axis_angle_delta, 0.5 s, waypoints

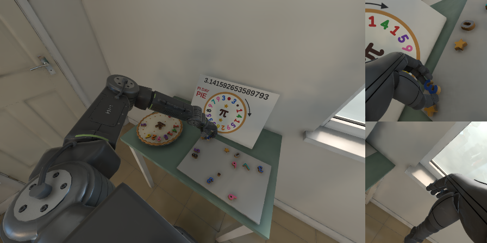R 522 -319 328, 0 0 -100, 100 0 0, 81, tips 13 -10 103, 18 89 104, 3 90 105, -11 90 102, -24 88 86. L 568 178 48, 0 0 -100, -84 54 0, 26, tips 13 -20 104, 20 -58 105, 5 -58 105, -8 -34 51, -18 -33 47. Base. Camera 122 46 588, 59 41 -69, 57 -82 0

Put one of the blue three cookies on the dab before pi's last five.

right position: -0.1 0.1 0.0; rotation: -0.68 0.73 -0.06 0.1
left position: -5.4 11.8 3.9; rotation: 0.00 0.00 -1.00 9.8; gripper: 1.1; thumb: 0.0 -0.4 -0.1; index: 0.0 0.2 0.0; middle: 0.0 0.3 -0.1; ring: 0.0 -0.1 -0.1; little: 0.0 -0.1 -0.1
base: 0.0 0.0 0.0
